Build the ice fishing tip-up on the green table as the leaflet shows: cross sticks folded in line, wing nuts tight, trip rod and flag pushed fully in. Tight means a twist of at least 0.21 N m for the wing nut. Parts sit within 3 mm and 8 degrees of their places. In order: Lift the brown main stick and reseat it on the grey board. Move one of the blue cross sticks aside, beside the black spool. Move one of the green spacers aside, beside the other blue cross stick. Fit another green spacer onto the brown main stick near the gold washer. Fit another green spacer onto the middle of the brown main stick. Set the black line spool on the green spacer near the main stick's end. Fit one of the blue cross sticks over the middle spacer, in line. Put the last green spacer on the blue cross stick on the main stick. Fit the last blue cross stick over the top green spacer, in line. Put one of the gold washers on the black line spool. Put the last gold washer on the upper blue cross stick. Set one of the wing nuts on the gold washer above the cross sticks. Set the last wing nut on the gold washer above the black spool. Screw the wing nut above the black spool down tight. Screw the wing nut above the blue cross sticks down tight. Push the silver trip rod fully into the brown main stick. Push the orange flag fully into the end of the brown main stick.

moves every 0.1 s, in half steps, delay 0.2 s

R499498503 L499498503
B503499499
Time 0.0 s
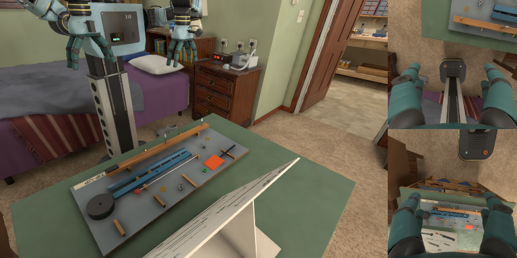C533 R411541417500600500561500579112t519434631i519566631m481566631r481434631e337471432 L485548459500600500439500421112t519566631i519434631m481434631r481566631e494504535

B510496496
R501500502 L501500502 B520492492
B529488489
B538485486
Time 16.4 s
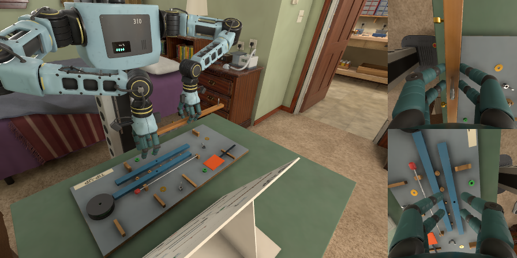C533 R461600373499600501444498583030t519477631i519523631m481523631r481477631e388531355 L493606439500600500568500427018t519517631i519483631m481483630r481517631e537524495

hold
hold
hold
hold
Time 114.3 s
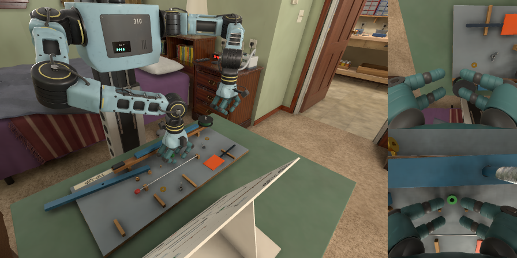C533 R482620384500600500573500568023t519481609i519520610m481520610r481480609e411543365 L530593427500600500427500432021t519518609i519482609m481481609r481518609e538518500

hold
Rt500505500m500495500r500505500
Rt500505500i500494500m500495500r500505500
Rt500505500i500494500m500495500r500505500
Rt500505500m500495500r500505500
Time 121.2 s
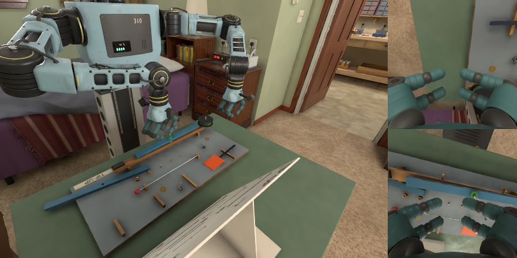C533 R468598387502600501551498586029t519477609i519523609m481523609r481477609e400532357 L538600434500600500427500432021t519518609i519481609m481481609r481518609e538520507

R403518413499422503500
R403522413499424503500
R404526415498424501500
R404530415498424501500e411480512
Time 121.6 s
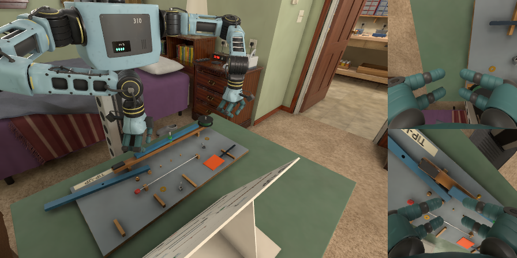C533 R452600373501600501508499600029t519477609i519523609m481523609r481477609e381530355 L538600434500600500427500432021t519518609i519481609m481481609r481518609e538520507

R404538417496426501500
R410542421496430501500
R429548437498444501500
R450546457498460501500
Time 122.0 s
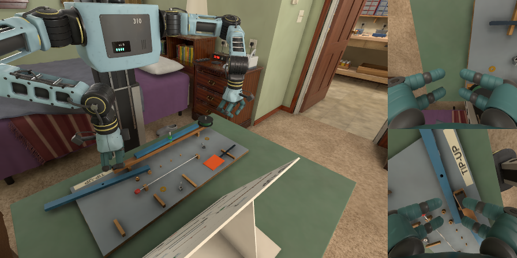C533 R437606358501600501466500594029t519477609i519523609m481523609r481477609e365527357 L538600434500600500427500432021t519518609i519481609m481481609r481518609e538520507

R472534476498478501500
hold
hold
hold
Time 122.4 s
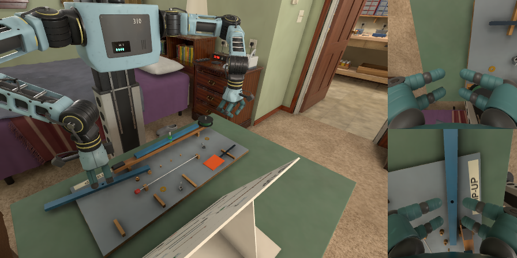C533 R428613351500600501446500584029t519477609i519523609m481523609r481477609e358527359 L538600434500600500427500432021t519518609i519481609m481481609r481518609e538520507

hold
hold
hold
R501498502
R501498504
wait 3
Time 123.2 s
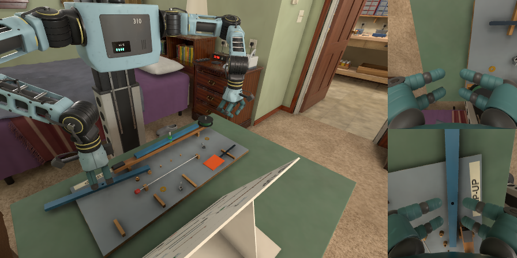C533 R428613351500600500445500584029t519477609i519523609m481523609r481477609e358527359 L538600434500600500427500432021t519518609i519481609m481481609r481518609e538520507

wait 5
R498514501
R499528503
R499534503
R499530503
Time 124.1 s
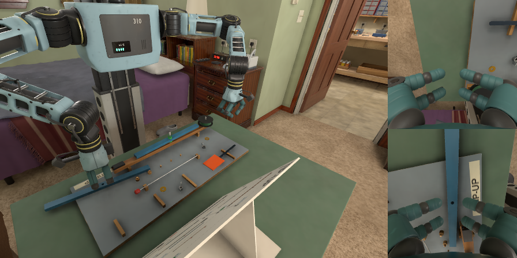C533 R429613351500600500445500584029t519477609i519523609m481523609r481477609e359527359 L538600434500600500427500432021t519518609i519481609m481481609r481518609e538520507

R498526501500500500500
R498524501
hold
R499508503
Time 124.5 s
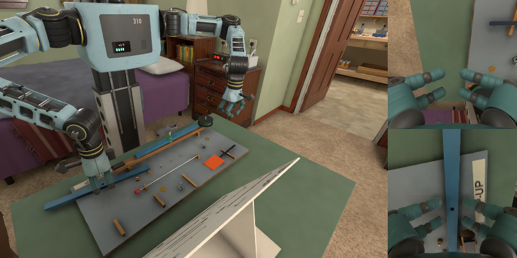C533 R428619351500600500445500584029t519477609i519523609m481523609r481477609e360529358 L538600434500600500427500432021t519518609i519481609m481481609r481518609e538520507

hold
hold
Rt500505500i500495500m500495500r500505500
hold
hold
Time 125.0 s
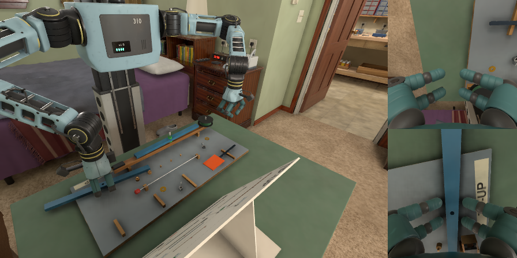C533 R428621351500600500445500584029t519477609i519523609m481523609r481477609e361530358 L538600434500600500427500432021t519518609i519481609m481481609r481518609e538520507

Rt500505500i500495500m500495500r500505500
Ri500495500m500495500r500505500
hold
Rt500500499i500499499m500499499r500501499
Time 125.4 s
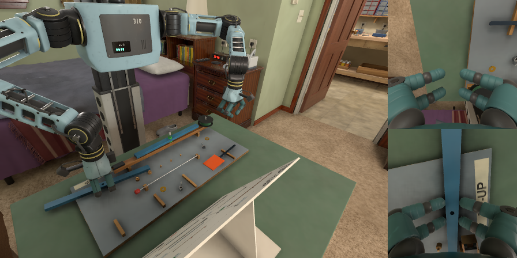C533 R429621351500600500445500584019t519483609i519518609m481518609r481482609e361530358 L538600434500600500427500432021t519518609i519481609m481481609r481518609e538520507

Rt500502498i500497497m500497497r500503497
Rt500504497i500494496m500494496r500506496
hold
R498492501
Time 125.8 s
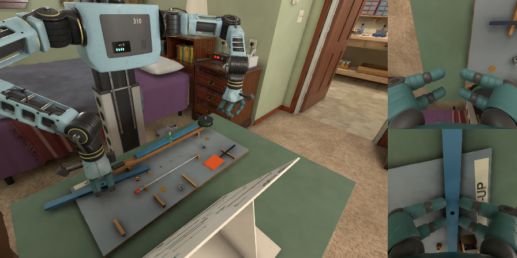C533 R429621351500600500445500584017t519484608i519516608m481516608r481484608e361530358 L538600434500600500427500432021t519518609i519481609m481481609r481518609e538520507

R498478501
R498464501
R499456503
R501452504
R501450504
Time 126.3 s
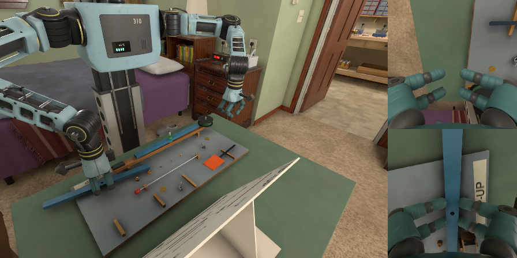C533 R428618351500600500445500584015t519484608i519516608m481516608r481484608e360529359 L538600434500600500427500432021t519518609i519481609m481481609r481518609e538520507

R515446518500496500500
R533442543501492502500
R556440569500488500500
R573446590500486500500e565494480
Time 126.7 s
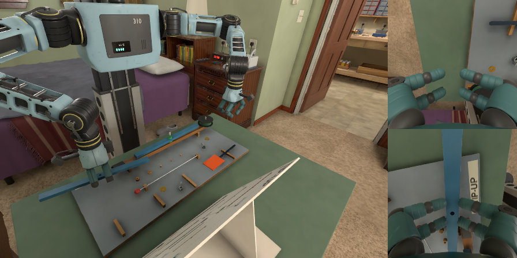C533 R429610352500600500445500584015t519484608i519516608m481516608r481484608e358527359 L538600434500600500427500432021t519518609i519481609m481481609r481518609e538520507

R581456602500484500500e586498478
R585466607501484502500e601500479
R587474610503484501500
R587478610502484499500
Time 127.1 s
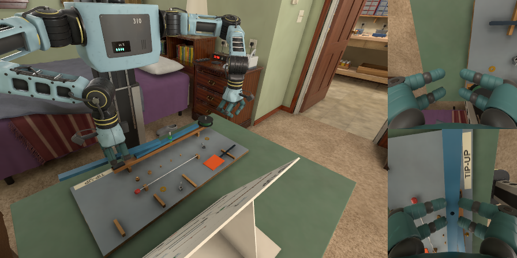C533 R440601364500600500439500579015t519484608i519516608m481516608r481484608e366526356 L538600434500600500427500432021t519518609i519481609m481481609r481518609e538520507

R589482610502482499500
R589488610501482497500
R579496603502484499500
R567506586501486497500
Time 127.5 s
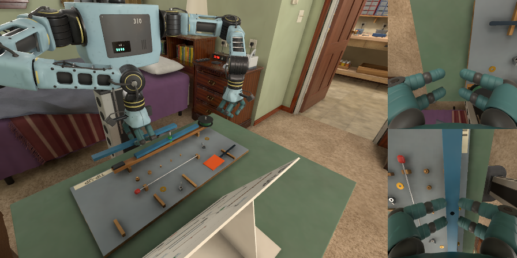C533 R454598382499600500432499573015t519484608i519516608m481516608r481484608e385527354 L538600434500600500427500432021t519518609i519481609m481481609r481518609e538520507

R544510560
R523508532
hold
hold
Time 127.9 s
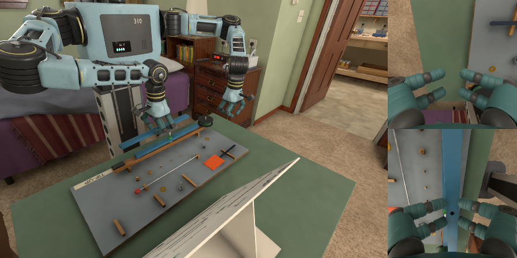C533 R467598397499600500426499567015t519484608i519516608m481516608r481484608e402530358 L538600434500600500427500432021t519518609i519481609m481481609r481518609e538520507

hold
hold
hold
hold
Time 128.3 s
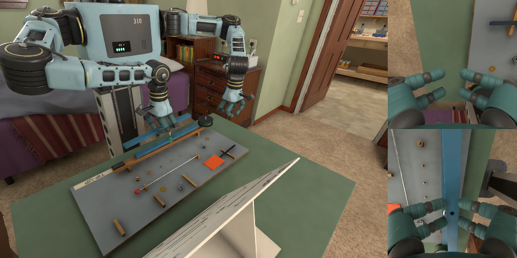C533 R468598399500600500426500567015t519484608i519516608m481516608r481484608e404531358 L538600434500600500427500432021t519518609i519481609m481481609r481518609e538520507

hold
R496500500
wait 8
R517500506498498501500
R536504510
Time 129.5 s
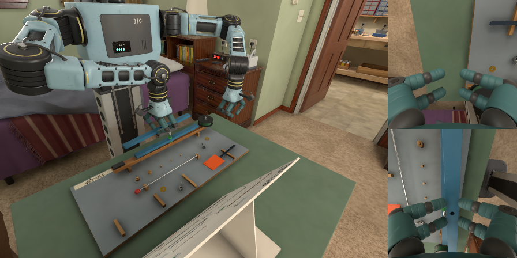C533 R468599398500600501426500567015t519484608i519516608m481516608r481484608e403531358 L538600434500600500427500432021t519518609i519481609m481481609r481518609e538520507

R544512513498496501500e548502518
R538518511
R523516509
R510508503
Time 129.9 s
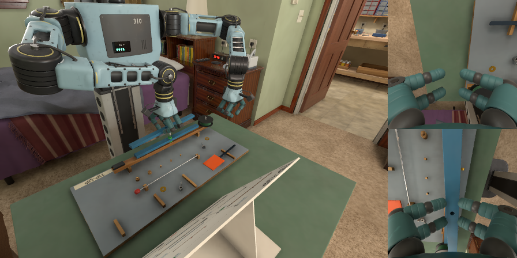C533 R473600400499600500425499566015t519484608i519516608m481516608r481484608e408531360 L538600434500600500427500432021t519518609i519481609m481481609r481518609e538520507

hold
hold
R498498501
hold
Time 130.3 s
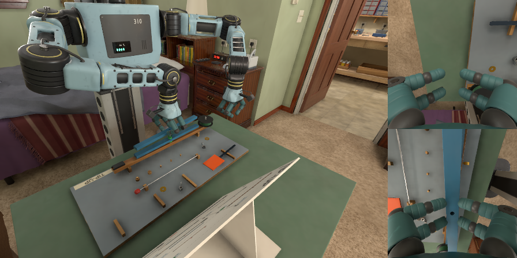C533 R475601400499600500424500565015t519484608i519516608m481516608r481484608e411532361 L538600434500600500427500432021t519518609i519481609m481481609r481518609e538520507

hold
R498500501502500499500
hold
R498506501502502499500
R498510501
R496516501
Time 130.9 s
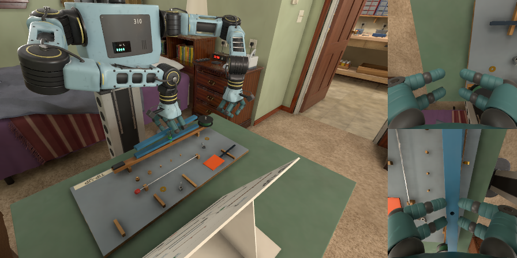C533 R475602401500600500424500565015t519484608i519516608m481516608r481484608e411532361 L538600434500600500427500432021t519518609i519481609m481481609r481518609e538520507

R496520501
R496524501
R498522501
R497516499
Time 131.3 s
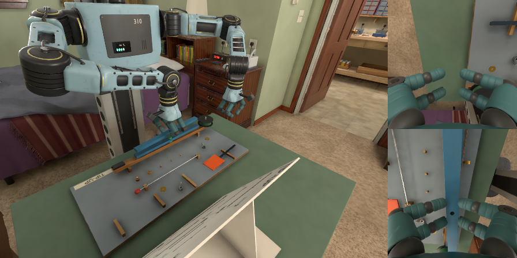C533 R475604401500600501425499566015t519484608i519516608m481516608r481484608e411533362 L538600434500600500427500432021t519518609i519481609m481481609r481518609e538520507

hold
hold
hold
R498498501t500502499i500496498m500496498r500504498
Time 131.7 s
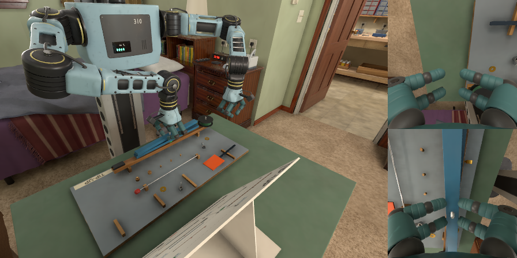C533 R475607401500600501425499566015t519484608i519516608m481516608r481484608e411535362 L538600434500600500427500432021t519518609i519481609m481481609r481518609e538520507

Rt500501499i500499499m500499499r500501499
R498496501t500499500i500501500m500501500r500499500
R498494501t500497500i500503500m500503500r500497500 L495498498
R496480501t500496500i500504500m500504500r500496500 L482494486
R497464497 L463494469
R499454481500510500500t500498500 L439504446
R502456459500522500500t500498500m500502500 L419522428
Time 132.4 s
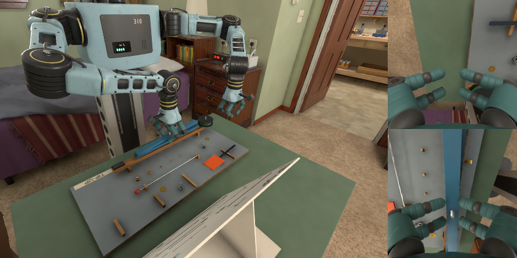C533 R475606401500600501425499566021t519482608i519519608m481518609r481481608e411534362 L538600434500600500427500432021t519518609i519481609m481481609r481518609e538520506

R504472426500540500500r500499500 L409542417
R506490397500554500500t500499501 L409554417
R507504378500564500500i500501501r500499501 L424558435
R507512371498568501500 L444556455e480530435
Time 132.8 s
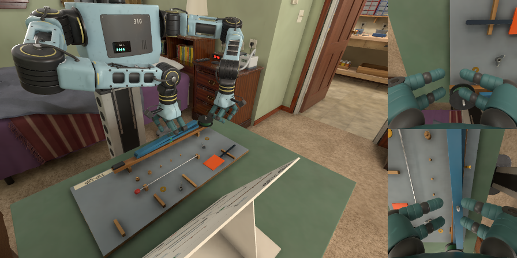C533 R476599395500600501432499573026t519479608i519521609m481521609r481479608e409531360 L526603423500600500427500432021t519518609i519481609m481481609r481518609e537522495

R507516371497570499500 L467540476e486516458
R508520373497570499500e493502498 Le493510481
R508526373497570499500e501506502
R508530379498566501500e511506507 L498500501
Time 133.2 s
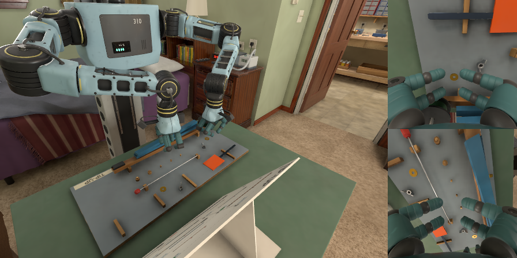C533 R477601374500600501464499593027t519478609i519521609m481522609r481478609e404532358 L516612414500600501427500432021t519518609i519481609m481481609r481518609e534527482

R507534399497556499500
R505532423497542499500
R502522454497524499500
R501512480497512499500
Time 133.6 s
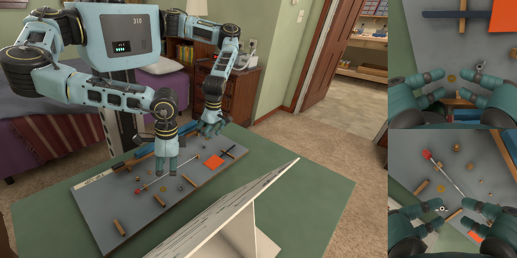C533 R479606354499600501501499600027t519478609i519522609m481522609r481478609e405533359 L516613414500600500427500432021t519518609i519481609m481481609r481518609e534528482

hold
hold
hold
hold
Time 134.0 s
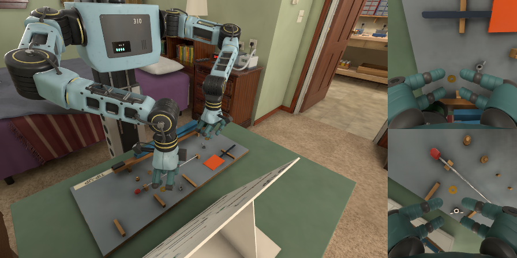C533 R479609348500600500513500599027t519478609i519522609m481522609r481478609e406534360 L516613414500600500427500432021t519518609i519481609m481481609r481518609e534528482

hold
R499498503
hold
hold
R499498503
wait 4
L501514502
L501528504
L500534504
